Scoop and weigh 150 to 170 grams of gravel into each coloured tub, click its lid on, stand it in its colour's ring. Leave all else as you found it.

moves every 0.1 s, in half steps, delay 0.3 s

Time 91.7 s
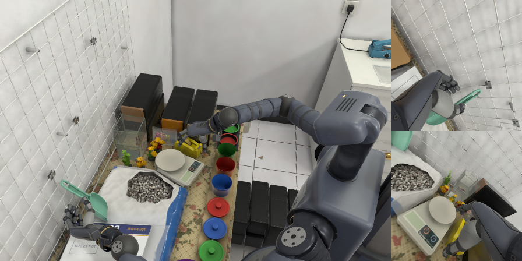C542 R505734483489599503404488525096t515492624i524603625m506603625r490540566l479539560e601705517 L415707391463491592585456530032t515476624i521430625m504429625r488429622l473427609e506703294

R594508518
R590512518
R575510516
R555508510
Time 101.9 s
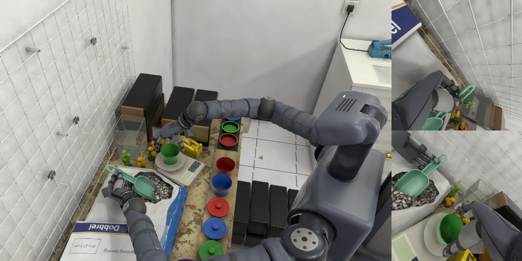C542 R479732480500600500401500510089t515495625i524599626m506599625r490540566l479539559e578700506 L435730441495499600572430503000t517461624i521446625m505450625r488454621l473452609e489694326

R508450552499506506500t500512500i500489500m500488500e520474517 L528520493497500489500
R506458544500504504500t500503500i500499500m500499500 L514526497496500483500
R504472528t500507500i500497500m500499500r500500498l500500499 L506526499496500483500
R502488513499502502500t500503500i500496500m500498500r499500500l500500501 L503524499496502483500e493476507
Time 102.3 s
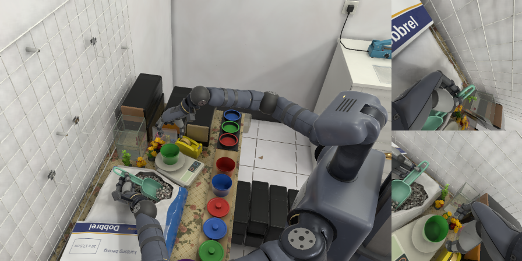C542 R481719490496600499401496514055t515511625i524582626m507580625r490540566l479539559e581694509 L442731438492499600569428505000t517461624i520447625m505449625r488452621l473452609e492700319

Ri500495500r500500501 L502518501497502486500t497469484e492474514
R502498501i500499500m500498500r500500501l500500501 L497510501498502487500e493470512
Rt500507499i500498499m500497499r500500499l500500499 L492506502499502483500e490458520
Rt500501500i500498500m500499500r500500499l500500499 L485504502496500479500
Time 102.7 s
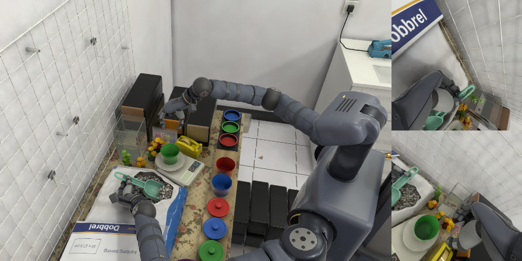C542 R481715494495600499401495515048t515516625i523578626m506578625r490540566l479539559e582692510 L442735438492502600561421506000t517461624i520447625m505449625r488452621l473452609e491697321

Rt500505499i500496499m500497499r500500499l500500499 L476500501496496479500
Rt500498500i500500501m500501500r500500501l500500501 L472498497498494480500i499518491l502502499
Ri500501500 L472498492498492480500e496478514
L475500487499488478500t499469485i499517492e497492508
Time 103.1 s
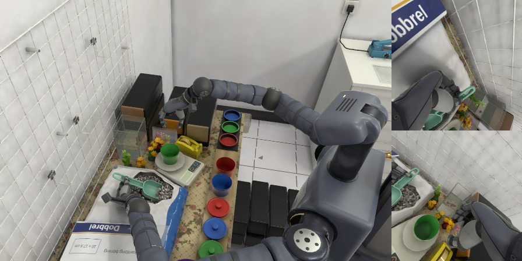C542 R481715494494600499401495515042t515519624i523576625m506576625r490540565l479539559e582692510 L439737438492505600550414508000t515461624i520447625m505449626r487451622l472451609e489689325

L478500482500486477500e499498497
L482504480499484476500
L485504479499484476500
L490504478500486474500
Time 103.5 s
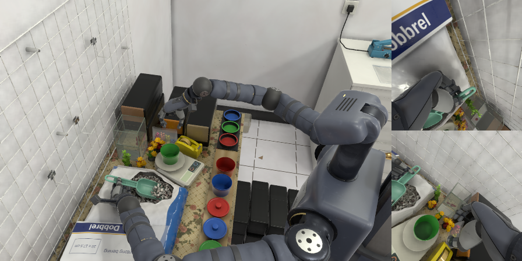C542 R481715494494600499401495515043t515518624i524576625m506576625r490540566l478539560e582692510 L432737436485507599534407512000t514462624i518448625m505449626r487450622l472450609e488684328

L492504474501484472500
L496502472501484472500
L501498472502482473500
L502496473503482472500
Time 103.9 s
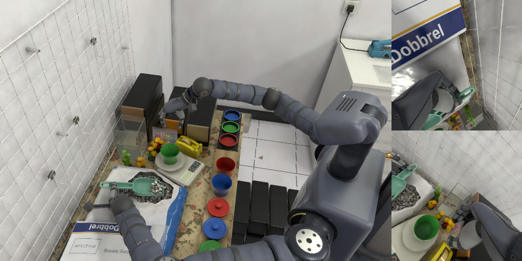C542 R481715494494600499401495515043t515518624i524576625m506576625r490540566l478539560e582692510 L429738431475511596514402515000t514462624i517448625m505449626r487451622l472451609e488683326

L506492478505484470500
L508490484508488468500
L511490490509490466500
L514490492509490463500
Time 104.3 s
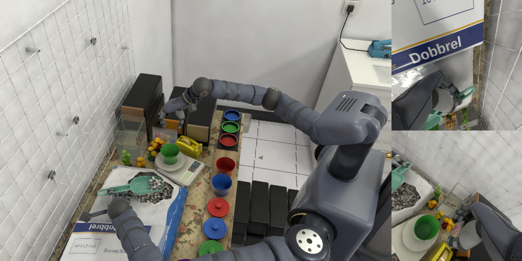C542 R481715494494600499401495515043t515518624i524576625m506576625r490540566l478539560e582692510 L430738425465515593492401513000t514462624i517448625m505449626r487451622l472451609e489682323

R500500500 L518490494509490463500t501469485i502518492
L521490496508492465500
L520490498508494472500
L515492498505496480500i498514493
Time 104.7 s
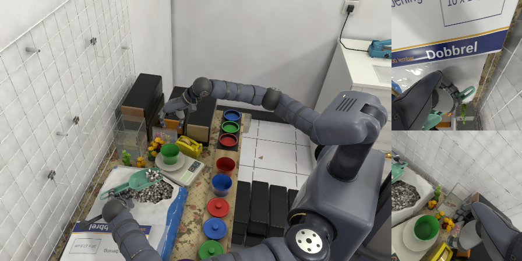C542 R481715494494600499401495515043t515518624i524576625m506576625r490540566l478539560e582692510 L432736423462518591466406505000t514462624i518448625m505449626r487451622l472451609e490684321

L509496501502498489500
L502496504500498500500
L501492510495496511500
L498486518492494521500
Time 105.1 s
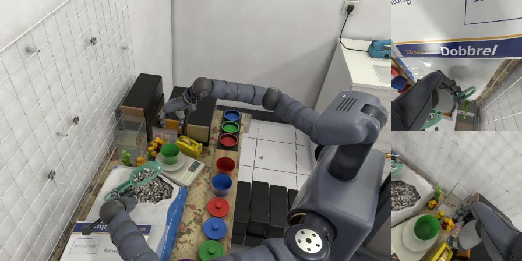C542 R481715494494600499401495515043t515518624i524576625m506576625r490540566l478539560e582692510 L435734423462521590452412500000t515462624i524448625m505449626r488451622l473451609e490684320

L502478527489490529500
L505474534486488534500
L508470536485488535500t501469485l503503499
L512472533486490534500e501442540
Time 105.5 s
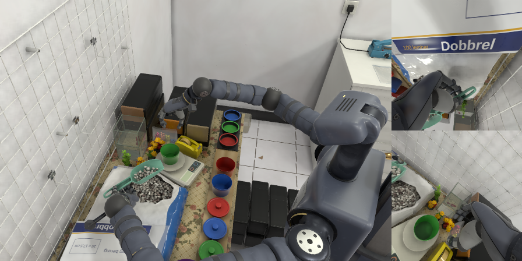C542 R481715494494600499401495515044t515518624i524576625m506576625r490540566l478539560e582692510 L435732425457520588461408502000t515462624i524448625m505449626r488451622l473451609e490681321

L510478525491492525500e500470531
L507486516495494516500e499490516
L503492507497496508500
hold
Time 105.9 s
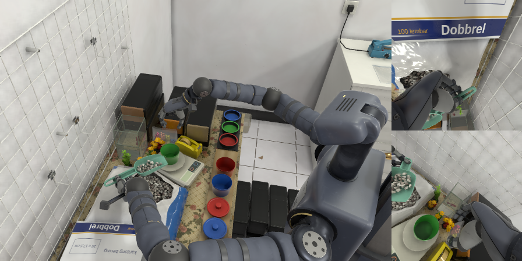C542 R481715494494600499401495515044t515518624i524576625m506576625r490540566l478539560e582692510 L437726433445516582487401510000t515462624i524448625m505449626r488450622l474451610e490667329

hold
hold
hold
hold
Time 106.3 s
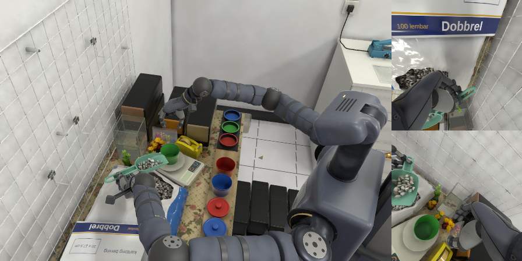C542 R481715494494600499401495515044t515518624i524576625m506576625r490540566l478539560e582692510 L437725434443515581490401511000t515462624i524448625m505449626r488450622l474451609e489667330

Lt502469484i495515493m499507496r501507496l502503498
hold
hold
Lt504470485i502518492m501506497l500500499
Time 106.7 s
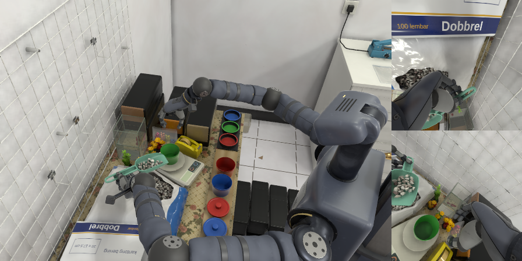C542 R481715494494600499401495515044t515518624i524576625m506576625r490540566l478539560e582692510 L437725434443515581490401511000t515462624i522448625m505449626r487451622l474451609e489667330

hold
hold
Lt502469485i496516492l499501500
hold
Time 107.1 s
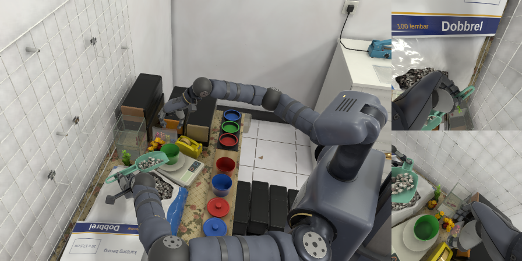C542 R481715494494600499401495515044t515518624i524576625m506576625r490540566l478539560e582692510 L437725434443515581490401511000t516462624i523448625m504449625r487451621l474451608e489667330

hold
Li493513494l499503499
hold
Li494515493r502508496
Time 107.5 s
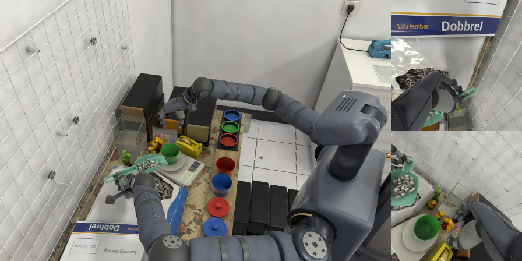C542 R481715494494600499401495515044t515518624i524576625m506576625r490540566l478539560e582692510 L437725434443515581490401511000t517463624i527449625m504449625r487450622l474450609e489667330

hold
hold
hold
hold
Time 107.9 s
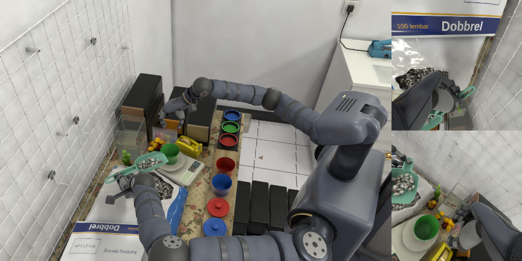C542 R481715494494600499401495515044t515518624i524576625m506576625r490540566l478539560e582692510 L437725434443515581490401511000t516461624i519447625m504449626r487451621l473452608e489667330

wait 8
Lt501470485i501518491m501507496r502506497l499501500
hold
L501498503
L500496507499500502500i500517492m500507497r501505497
L501494517499498506500
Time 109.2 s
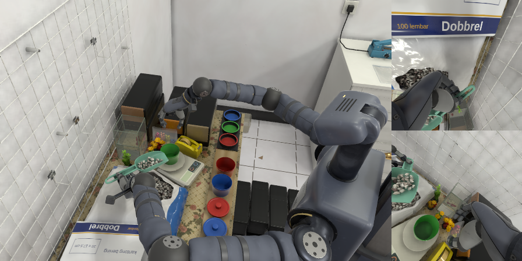C542 R481715494494600499401495515044t515518624i524576625m506576625r490540566l478539560e582692510 L437725434443515581490401511000t516461624i519447625m504449625r488451621l473452608e489667330

L502490532495496511500
L501488543493494515500t501470485i502518492r500504498
L501486552491494518500
L502486553491494518500
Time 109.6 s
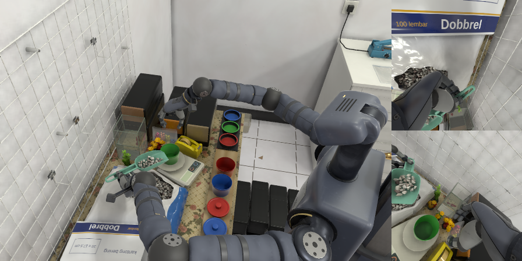C542 R481715494494600499401495515044t515518624i524576625m506576625r490540566l478539560e582692510 L437724436442514580493401512000t515461624i518447625m503449626r489451621l472452608e489666334

L506482551490494520500
L508480545489494521500
L510478534488496523500e510482553
L513474525486498527500
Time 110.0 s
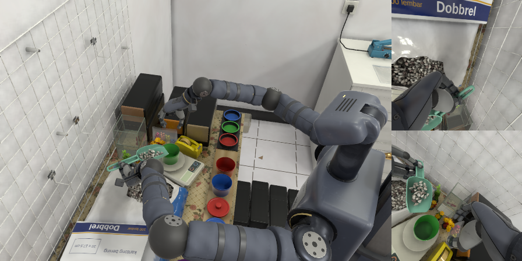C542 R481715494494600499401495515044t515518624i524576625m506576625r490540566l478539560e582692510 L437722446438512577504402518000t515461624i517447625m503449626r488451621l472452608e489665344

L516470517485500528500
L517472511485500528500
L515474509484500526500
L517476511486500522500
